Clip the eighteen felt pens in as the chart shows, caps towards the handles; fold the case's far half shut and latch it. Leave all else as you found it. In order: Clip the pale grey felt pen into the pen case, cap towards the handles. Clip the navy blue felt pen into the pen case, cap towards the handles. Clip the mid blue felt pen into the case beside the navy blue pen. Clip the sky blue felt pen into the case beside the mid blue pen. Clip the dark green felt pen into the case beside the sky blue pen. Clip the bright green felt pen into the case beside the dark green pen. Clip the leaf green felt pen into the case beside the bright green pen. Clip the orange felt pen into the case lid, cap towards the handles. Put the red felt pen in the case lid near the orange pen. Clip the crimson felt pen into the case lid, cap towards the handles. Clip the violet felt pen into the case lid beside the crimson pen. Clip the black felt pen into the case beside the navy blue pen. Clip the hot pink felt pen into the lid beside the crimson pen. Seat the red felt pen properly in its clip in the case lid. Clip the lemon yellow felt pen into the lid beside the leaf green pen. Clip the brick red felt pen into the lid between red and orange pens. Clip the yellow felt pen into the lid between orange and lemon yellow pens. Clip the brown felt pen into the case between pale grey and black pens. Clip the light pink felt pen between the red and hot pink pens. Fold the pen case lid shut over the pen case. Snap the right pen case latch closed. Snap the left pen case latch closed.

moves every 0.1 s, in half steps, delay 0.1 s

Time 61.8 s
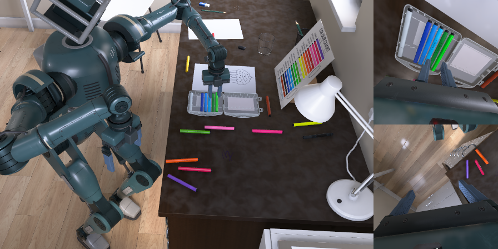C544 R457719446500600500555500584110e391685418 L529777582500600500596500529026e496709646

L464496425500430500500
L465498427499432502500
L465502427499430502500
L465504427500430500500
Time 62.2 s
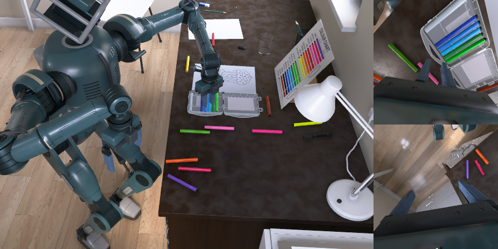C544 R457719446500600500555500584110e391685418 L521777564500600500565500576026e506710637

L464506425500430500500
L466510430499434502500e539504440
L469514438499440502500
L477518452500452500500
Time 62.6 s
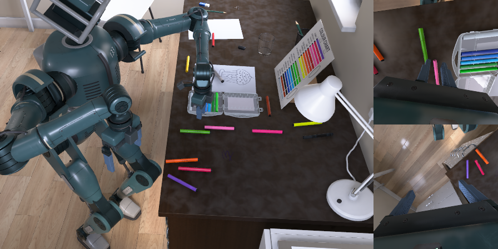C544 R457719446500600500555500584110e391685418 L514778551500600500527500596026e514711623

L483524467500468500500
L490522483498482499500
hold
hold
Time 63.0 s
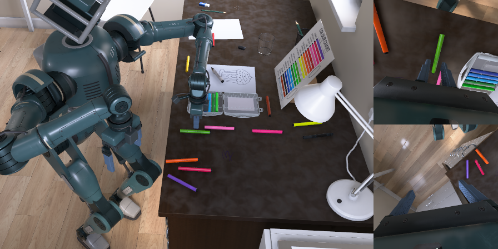C544 R457719446500600500554500584110e391685418 L511783545500600500506500600026e516714618

L500500500
hold
L504510502
L509526504
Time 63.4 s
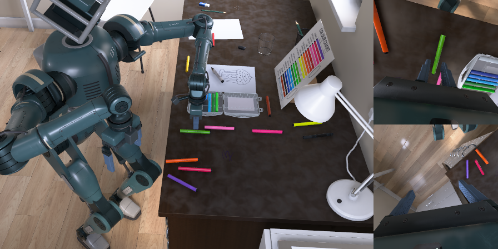C544 R457719446500600500555500584110e391685418 L511783545500600500507500600026e516714618

L513540505
L513546505
L507540503
L504526502
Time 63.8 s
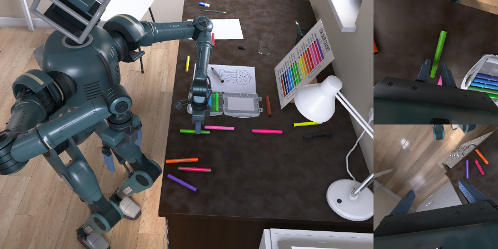C544 R457719446500600500555500584110e391685418 L514793546500600500507500600026e516717618

L500512500
L500504500
hold
hold
L500500500502500501480
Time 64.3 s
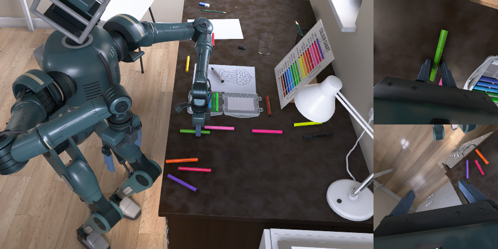C544 R457719446500600500555500584110e391685418 L514794546500600500507500600026e516718618

hold
L500500500500500500500
hold
hold
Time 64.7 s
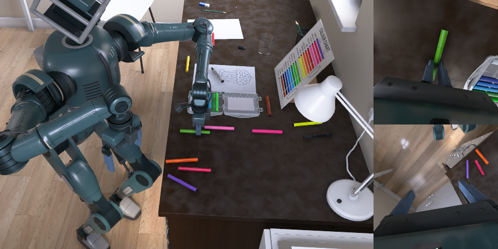C544 R457719446500600500555500584110e391685418 L514794546500600500507500600011e516718618

hold
L501486503500498500500
L502462505500494500500
L511444520500480500500
L521440543500458500500
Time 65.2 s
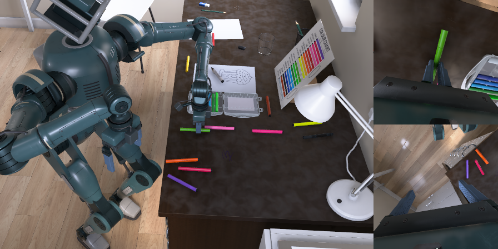C544 R457719446500600500555500584110e391685418 L515787548500600500500500600011e515716621

L528448563499440502500
L531464571499432502500
L531478571502430501500
L533484572503430499500
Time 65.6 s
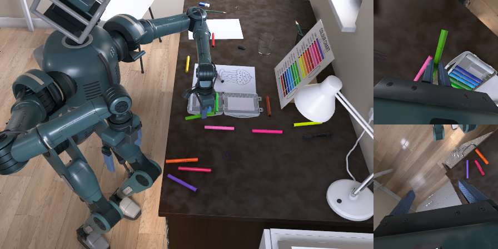C544 R457719446500600500555500584110e391685418 L521778562499600499454500589011e507711635

L531488571502430501500
L533490572500430500500
L533492574500432500500
L531496571502432501500
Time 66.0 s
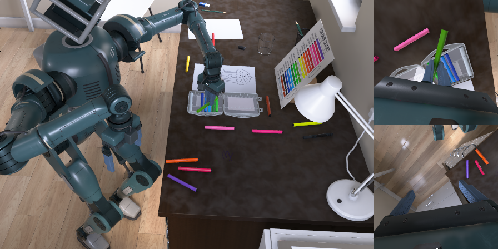C544 R457719446500600500555500584110e391685418 L527776575499600499419500559011e498709645

L529500566503436499500
L525504560503442499500
L522510548500454500500
L514518534500468500500
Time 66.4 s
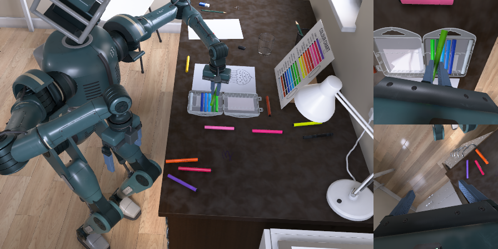C544 R457719446500600500555500584110e391685418 L533777589499600500401499517011e492708650

L508518518501482498500
L503510508
hold
L500500500
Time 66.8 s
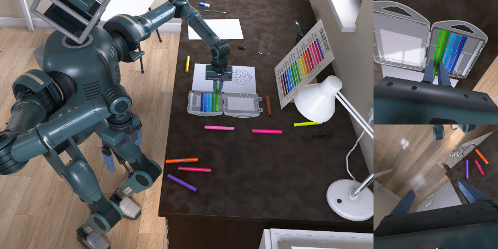C544 R457719446500600500555500584110e391685418 L535779592500600500400500506011e491708651

hold
L500508500499500502500
L499524502
L499536502
L500536500
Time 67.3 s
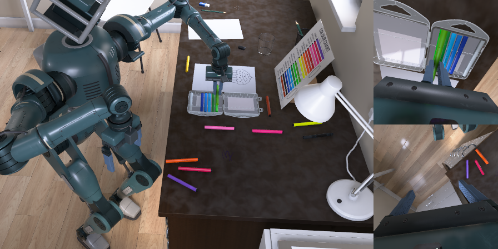C544 R457719446500600500555500584110e391685418 L534783593499600500400499506011e492708650

L500530500
L499524502
L500520500
L500518500
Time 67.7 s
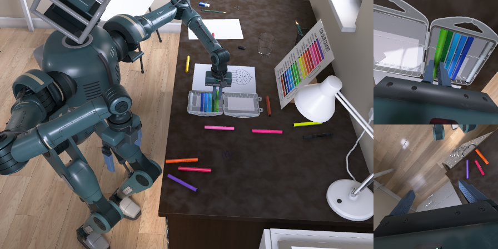C544 R457719446500600500555500584110e391685418 L534789593499600500400499506011e493709649

L500512500
hold
hold
L502502501
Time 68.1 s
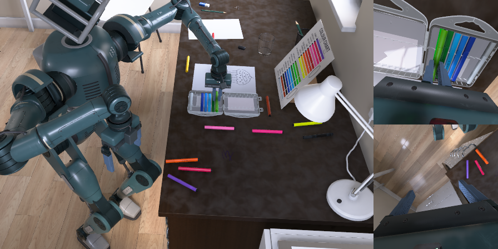C544 R457719446500600500554500584110e391685418 L534790592499600500400499506012e493709649

L502496501
L504488502
L506484500
L516488498
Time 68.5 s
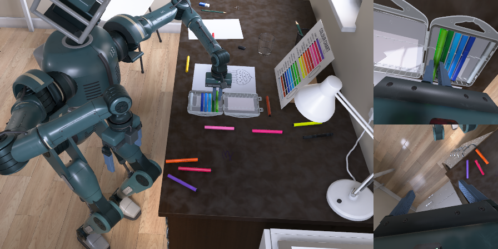C544 R457719446500600500555500584110e391685418 L535788593499600500400499506011e493709649

L522498498
L516506498
L509512499
L502512501
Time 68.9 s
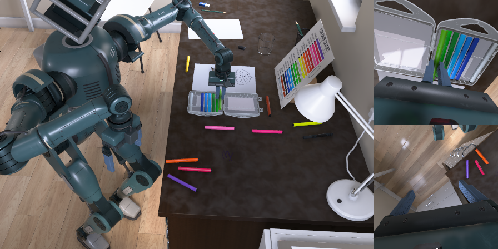C544 R457719446500600500555500584110e391685418 L538788592499600500400499506011e495710648

L500508500
L500504500
hold
hold
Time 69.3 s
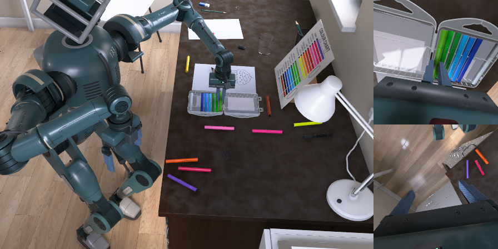C544 R457719446500600500555500584110e391685418 L539790592499600500400499506011e495710648

hold
L500500500500500500515
hold
hold
hold
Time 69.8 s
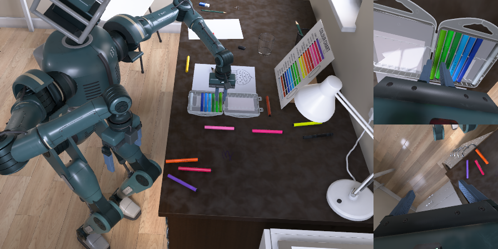C544 R457719446500600500555500584110e391685418 L539790592499600500400499506026e495710648

L499486497
L497466492500504500500
L488448471500514500500
L474442442500526500500
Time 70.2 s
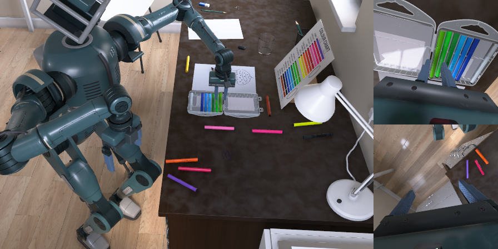C544 R457719446500600500555500584110e391685418 L538785591499600500400499508026e494709648

L461450415500538500500
L455468404500544500500
L453480399500548500500
L452488396499548502500
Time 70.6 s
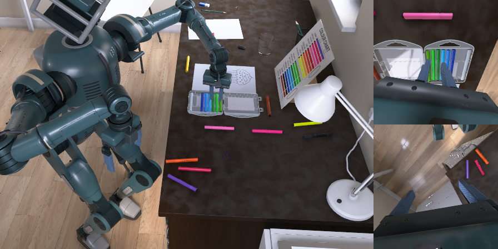C544 R457719446500600500555500584110e391685418 L530776573500600500407500536026e502711640

L450492395497548501500e555510429
L452496396497548501500
L452498396498550499500
L452500396500548500500
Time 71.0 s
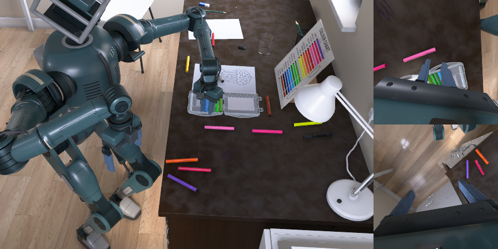C544 R457719446500600500555500584110e391685418 L519774551499600500426500567026e514714623

L450504395500548500500
L450506395499548502500e534510391
L451510398499548502500
L453512399498548499500
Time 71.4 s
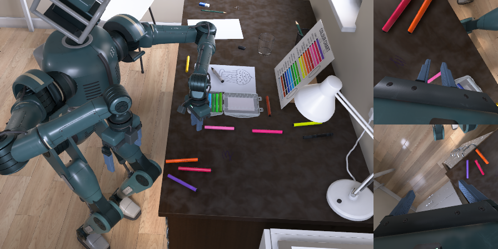C544 R457719446500600500555500584110e391685418 L507775526499600500458499591026e521717600

L454518406498546499500
L459522416498540499500
L468524435498530499500
L479526457498520499500
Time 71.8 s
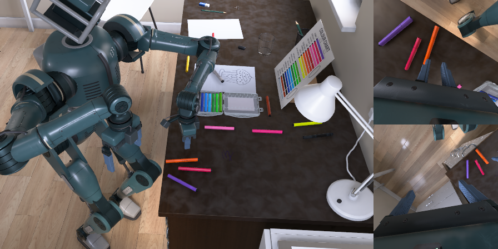C544 R457719446500600500555500584110e391685418 L499780508500600500487500599026e521721580

L489520478499510502500
L495510491499504502500
hold
hold
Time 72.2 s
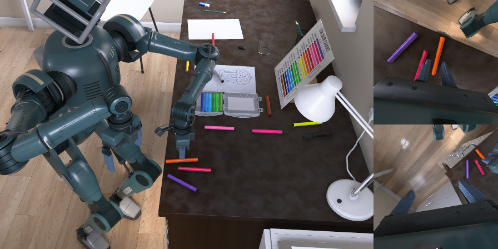C544 R457719446500600500554500584110e391685418 L497782505499600500492500600026e520722577

L511516505
L518534509501500498500
L520546510e499512513
L514544508e499510508
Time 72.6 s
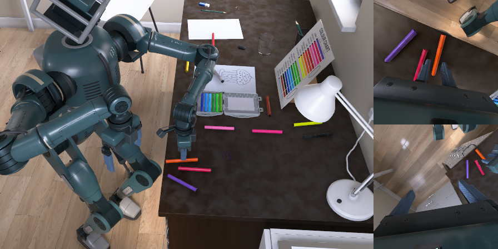C544 R457719446500600500555500584110e391685418 L499787507500600500492500600026e520724578

L509534506
L502520501
L501508498498500499500
hold
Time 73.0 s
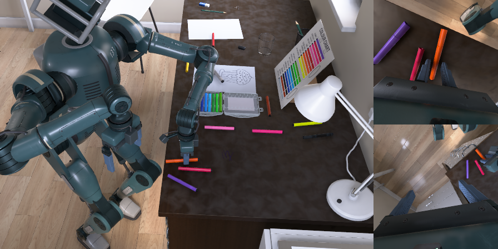C544 R457719446500600500555500584110e391685418 L501793507500600500492500600026e520726579

hold
L500500500500500500480
hold
hold
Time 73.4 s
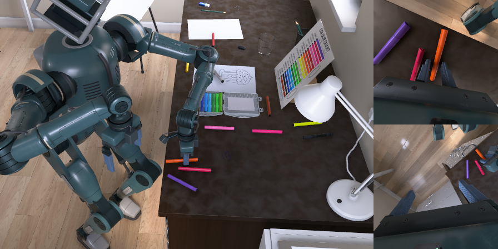C544 R457719446500600500555500584110e391685418 L501793507500600499492501600022e520726579

hold
hold
hold
L499496502
L502478505500498500500
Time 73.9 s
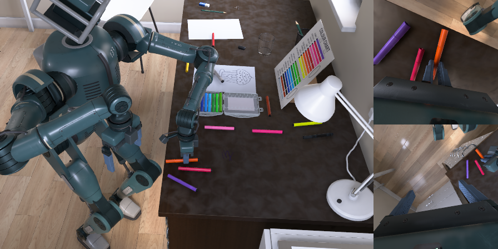C544 R457719446500600500555500584110e391685418 L501793507500600500492500600011e520726579

L505456513500492500500
L518440540500480500500
L531438567500468500500
L538452587502460501500
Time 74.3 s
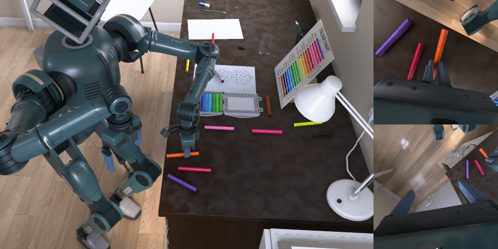C544 R457719446500600500555500584110e391685418 L504783513500600499482501598011e522721589

L543466595502454501500e494474604
L545478601502452501500e486476604
L543482600500452500500e477478605
L545486601500452500500
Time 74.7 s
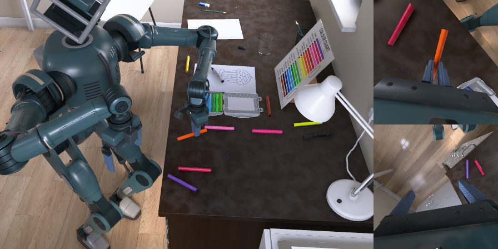C544 R457719446500600500555500584110e391685418 L513777534500600500450500587011e519716611

L545488601502452501500
L545492602502452501500
L546494603500452500500
L546496603500452500500
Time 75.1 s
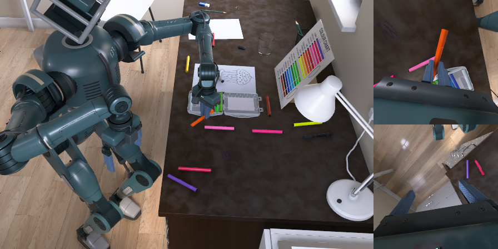C544 R457719446500600500555500584110e391685418 L522774555500600499423501563011e509713632

L545500602502450501500
L545502602502450501500
L545506601501452498500
L539512589501458498500
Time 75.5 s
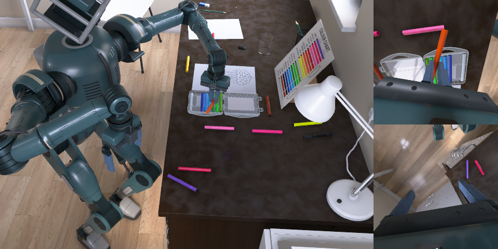C544 R457719446500600500555500584110e391685418 L532774577500600499405500531011e498710645

L535516579500464500500
L525520556500474500500
L514522534502484501500
L507516516
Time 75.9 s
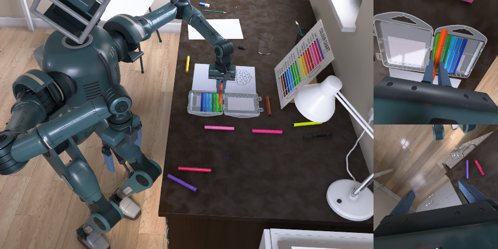C544 R457719446500600500555500584110e391685418 L539778591500600499400500508011e493708649

L503506503500498500500
hold
hold
hold
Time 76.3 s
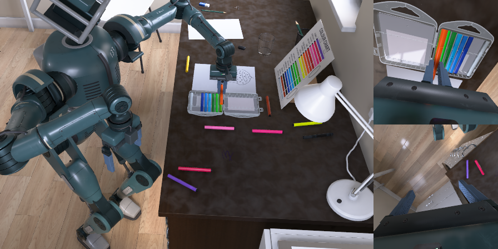C544 R457719446500600500555500584110e391685418 L539779593500600499400500506011e493708649

hold
L498516499
L497534501501500498500
L497540501
L500534500
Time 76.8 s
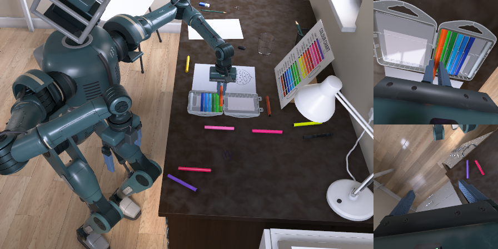C544 R457719446500600500555500584110e391685418 L539784593500600500400500506011e493709649

L500526500
L500520500
L500518500
L500516500
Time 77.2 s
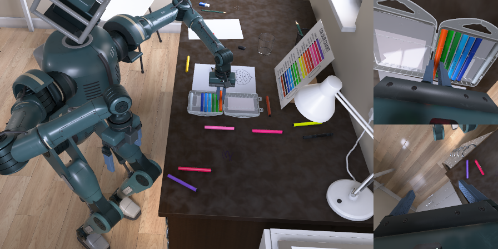C544 R457719446500600500555500584110e391685418 L539789593501600500400501506011e494710648

L500510500
hold
hold
L497502501
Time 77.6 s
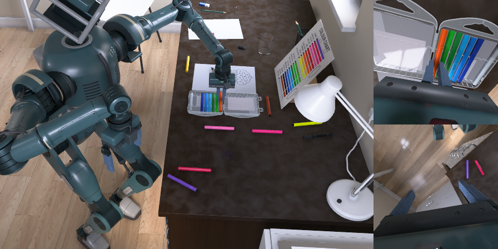C544 R457719446500600500554500584110e391685418 L539790592501600500400501506011e494710648

L500496500
L511488500
L524484499
L536488497
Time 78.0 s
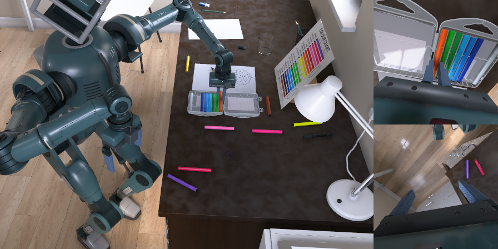C544 R457719446500600500555500584110e391685418 L540788593501600500400501506011e495710647

L543496496
L546500497
L546500497e527502476
L535506499
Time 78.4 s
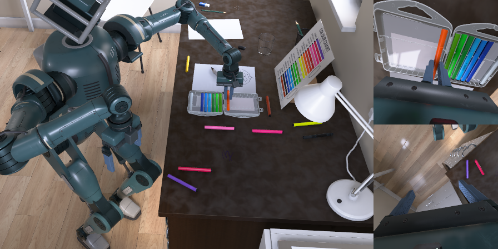C544 R457719446500600500555500584110e391685418 L551787592500600500400500506011e500712643

L522510498
L509512499
L504508502
hold
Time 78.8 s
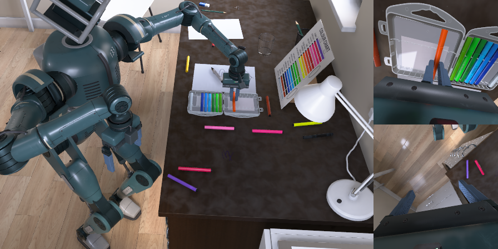C544 R457719446500600500554500584110e391685418 L554789592500600500400500506011e501712641

L500502500
hold
hold
L500500500500500500515
hold
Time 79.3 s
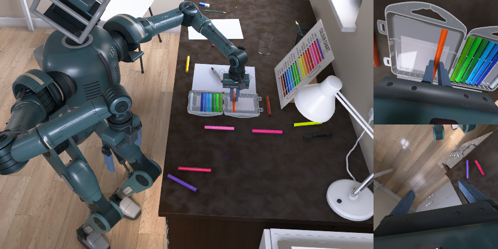C544 R457719446500600500555500584110e391685418 L554789592500600500400501506011e502712641

hold
hold
L500496500
L500476506
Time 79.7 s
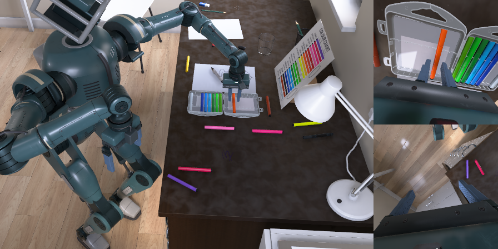C544 R457719446500600500555500584110e391685418 L554789592500600500400500506026e501712641

L497456518502500501500
L493444549504500502500
L491444581504500500500
L488456603506498500500
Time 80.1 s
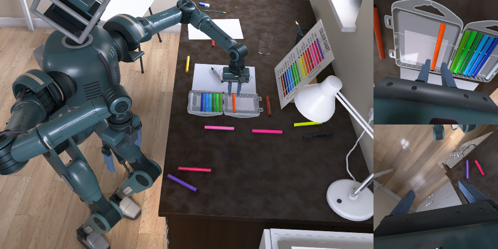C544 R457719446500600500555500584110e391685418 L553780599500600501400500506026e495709647

L485472611506500500500
L486482613506500500500
L486486613508500501500
L485490615509500499500
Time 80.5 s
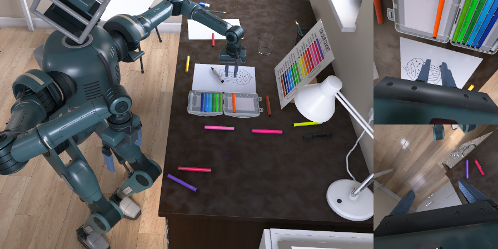C544 R457719446500600500555500584110e391685418 L550774625500600506400500505026e484705655

L487492618507500499500
L485494615506500500500e459496520
L486498613508500501500
L486500613509500499500
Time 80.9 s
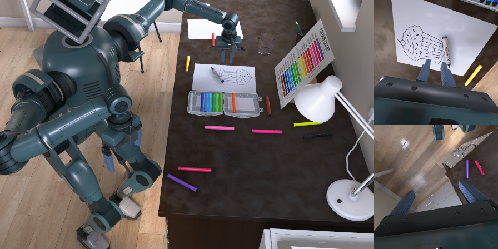C544 R457719446500600500555500584110e391685418 L547773647501599510400500505026e475703660

L485502615509500499500
L485502615507500499500
L485504615507500499500
L485508615506500500500
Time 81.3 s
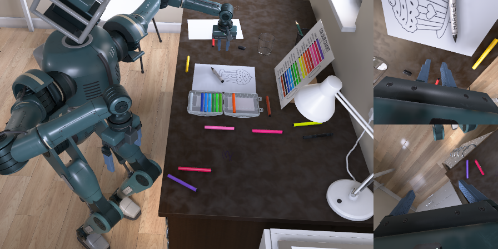C544 R457719446500600500555500584110e391685418 L544773675501599516400500505026e470702661

L486510613508500501500
L487514611509500499500
L487518611507500499500
L488522599507500499500
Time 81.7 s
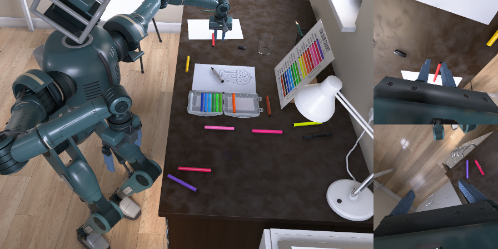C544 R457719446500600500555500584110e391685418 L541776696501598520400500505026e474703660

L490524582506500500500
L493524560504500500500
L498520538
L501512520503500499500
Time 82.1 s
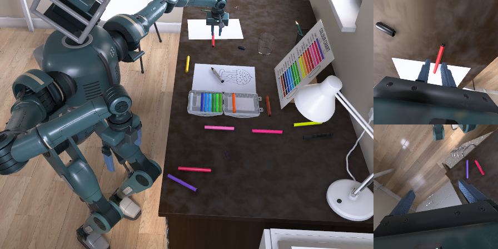C544 R457719446500600500555500584110e391685418 L539782713501597523400500505026e481707657

hold
hold
hold
hold
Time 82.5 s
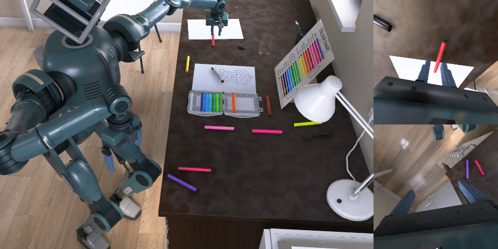C544 R457719446500600500555500584110e391685418 L540782714502597524400500505026e482707656

L493516491
L486534481
L484544481
L489544485499500502500
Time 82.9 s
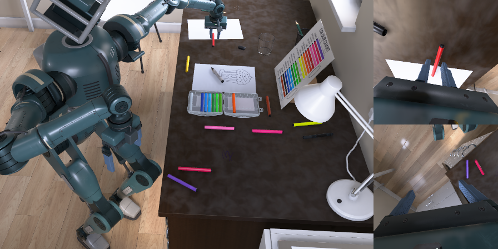C544 R457719446500600500555500584110e391685418 L537788711502597524400500505026e480707658

L493534491
L500520496
hold
L500502500
